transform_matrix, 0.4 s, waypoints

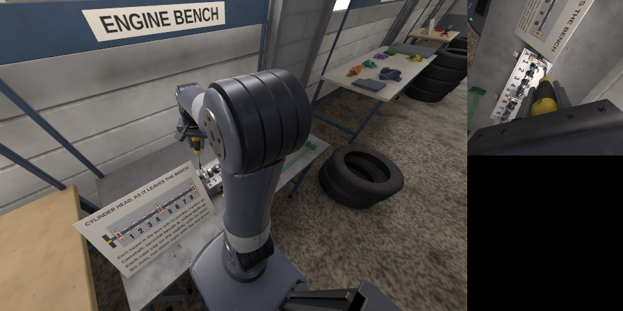R 441 -78 338, 15 1 -99, 67 74 11, 33. Base. Head -40 48. Camera 1 102 778, 51 -43 -74, -65 -76 0
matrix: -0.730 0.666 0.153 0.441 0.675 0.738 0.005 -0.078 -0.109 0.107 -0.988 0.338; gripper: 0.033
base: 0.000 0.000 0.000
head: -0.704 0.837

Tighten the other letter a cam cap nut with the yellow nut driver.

matrix: -0.791 0.591 0.161 0.442 0.599 0.801 0.000 -0.077 -0.129 0.097 -0.987 0.337; gripper: 0.000
head: -0.701 0.837
